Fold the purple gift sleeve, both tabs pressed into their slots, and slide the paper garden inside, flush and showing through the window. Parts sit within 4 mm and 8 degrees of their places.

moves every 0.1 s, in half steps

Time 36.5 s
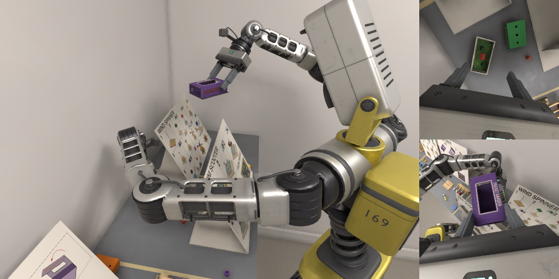C530 R506568452446571455436500577061e603556476 L449655424514598512566499425083e474601353

L471556507
L478546506
L485528504
hold
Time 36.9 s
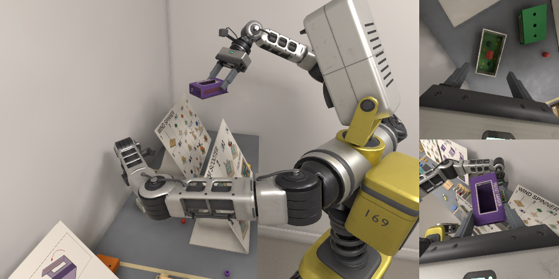C530 R506568452446571455436500577061e603556476 L444665425514598511565499424083e475604359

hold
hold
hold
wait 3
L496510498
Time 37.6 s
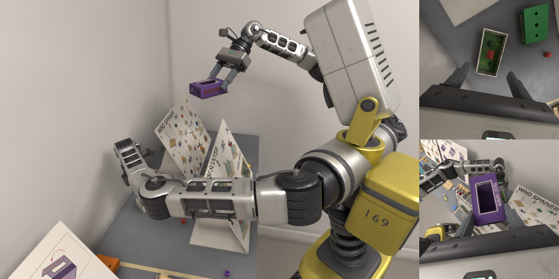C530 R506568452446571455436500577061e603556476 L444665425513598511565500424083e475604359

R500500500500500500504 L495520498
L493524497
L493524497499500502495
L498528499
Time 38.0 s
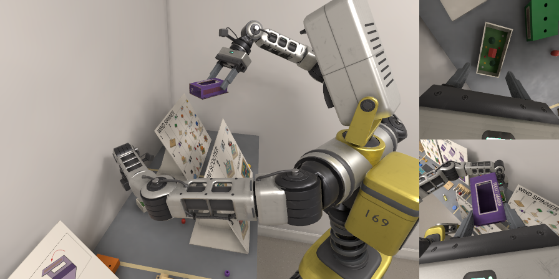C530 R506568452446571455436500577061e603556476 L442670424513599511565500424078e476606360

L503530503500500500495
L503532503
L503530503500500500495
L504518502
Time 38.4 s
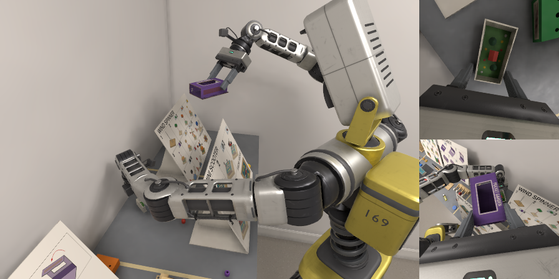C530 R506568452446571455436500577061e603556476 L443677425513599511565500424068e477609362

L502506501
hold
L500500500500498500495
hold
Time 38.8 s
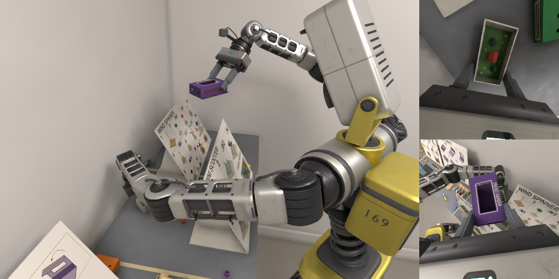C530 R506568452446571455436500577061e603556476 L443677425513599511566500425063e477609362

L500500500500500500495
hold
L500500500500500500495
hold
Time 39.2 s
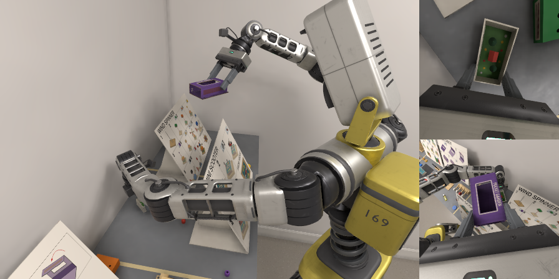C530 R506568452446571455436500577061e603556476 L443677425513599511566500425055e477609362

L500498500500500500495
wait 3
R517512501497490497500 L504476495
R536526503496478494500 L513448490
R559542506492468492500 L522416485
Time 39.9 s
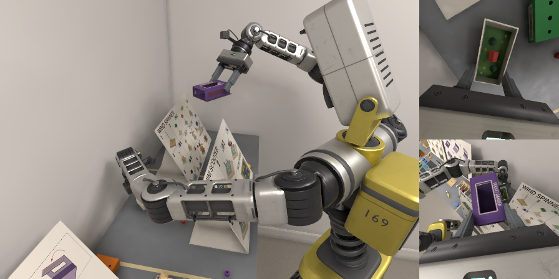C530 R510570452451571450430502572061e604558477 L444672424513599511566500425055e476607358

R572550505491462490500 L528396482501500498500
R565546507491464490500 L529386480502496495500
R547534503492472492500 L531384479501492492500e490454463
R524518500495486496500 L534384478501492492500e493454466
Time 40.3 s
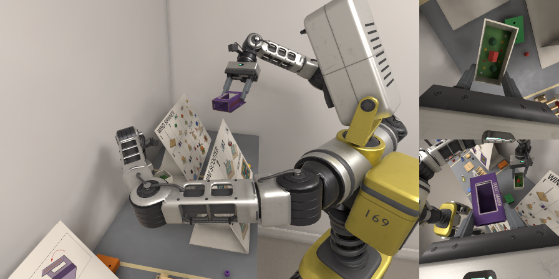C530 R523580453469570435415511552061e607566482 L450649420515598513568499427055e473598348

L538386478501492492500e495458472
L545388476501492492500
R500500500 L552392475500492491500
L560398474500492491500
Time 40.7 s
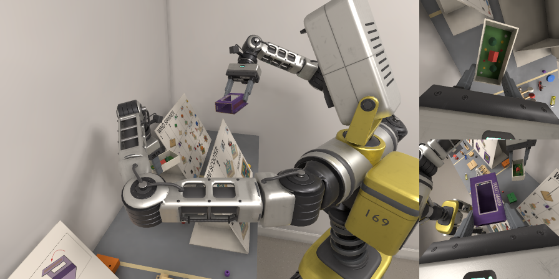C530 R524580453471570435414512550061e607566482 L460625415519597515572497431055e473590341

L568402475500492491500
L575406474501492492500
L577408473501494492500
L579408474500494489500
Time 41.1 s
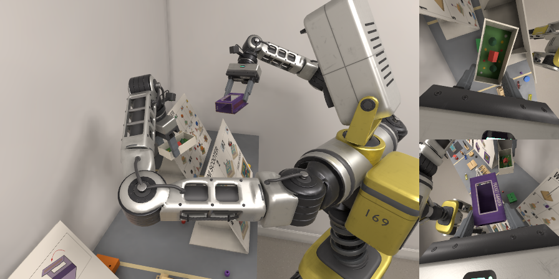C530 R524580453471570435414512550061e607566482 L475604409523596517576494435055e473584336

L581410481500492489500e504462495
L584416498500492491500e505452509
L585426515500492491500e504454530
L568454534e502470540
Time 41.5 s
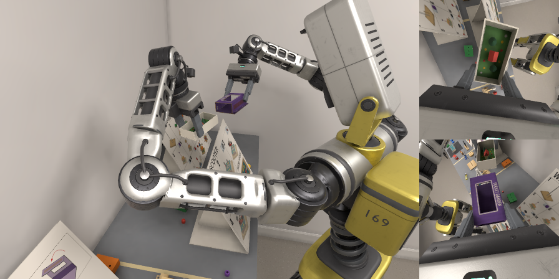C530 R524580453471570435414512551061e607566482 L493587408527594519579489440055e474576339

L545480542e502480540
L522494529e501490527
hold
L500500500
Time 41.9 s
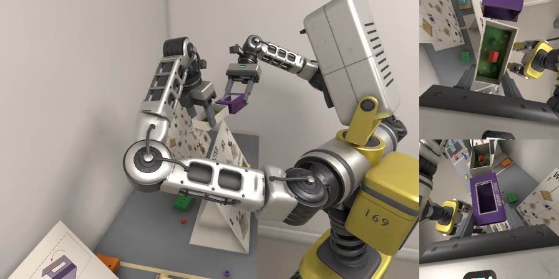C530 R524580453471570435415512551061e607566482 L499584414529594518579488440055e474573345

hold
hold
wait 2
L505506509503500499500
L509510519503502497500
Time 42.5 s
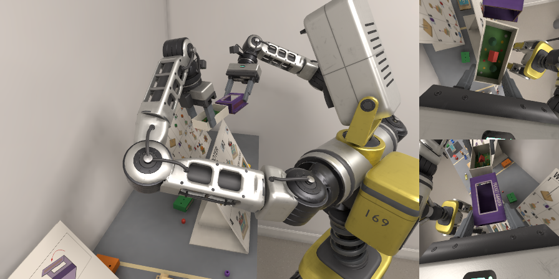C530 R524580453471570435415512551061e607566482 L499584415529594519579488440055e474573345

L510506522502502496500
L508502517501500498500
L504502511
L499506506
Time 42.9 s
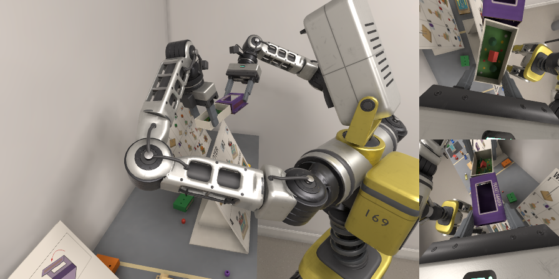C530 R524580453471570435415512551061e607567482 L501585418530593520579487439055e474573347

L496504505
L498502505497500503500
R500500500500498500500 L502496505493496506500
L507492505490492509500e508472517
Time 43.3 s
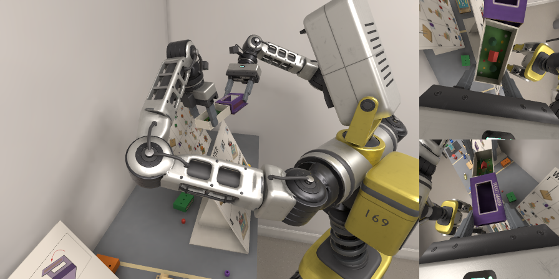C530 R524580454471571435415512551061e607566482 L501586419529594518579487440055e475573349

L511488505487490510500e512460518
L514486508485490509500e515456522
L508492506490494507500
R501498498
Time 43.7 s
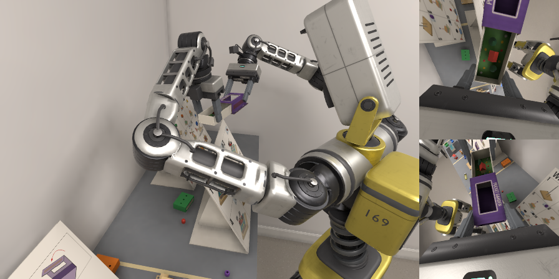C530 R524580454471570435415512551061e607566482 L503583420522597511583487446055e477565353

hold
hold
hold
hold
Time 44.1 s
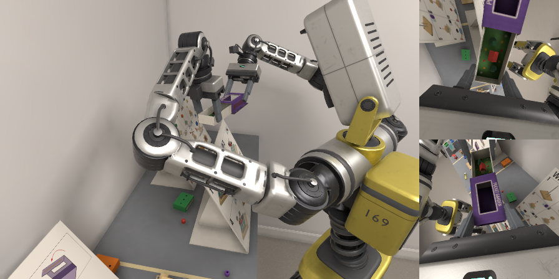C530 R524580454471570435415512551061e607566482 L503583420522597511583487445055e477565353

L510494511494494504500e510478517
L521488522488492508500e521456531
L524490530490494507500e523454532
L521496531e519468526
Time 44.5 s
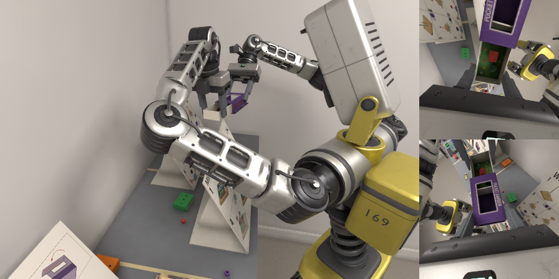C530 R524580454471570435414512550061e607566482 L506582424518598506585487449055e480559357

L518500530e515480522
L516500529
L517500531
L518500530
